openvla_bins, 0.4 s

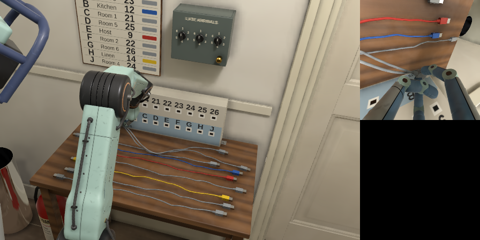R -238 12 1276, -39 51 77, -58 -78 22, 19, tips 0 26 109, 13 3 142, -13 3 143. Base. Camera 843, 6 -82 -57

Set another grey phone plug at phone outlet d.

166 131 123 125 194 177 7 128 128 128 128 128 128 128 128 128 128 128 128
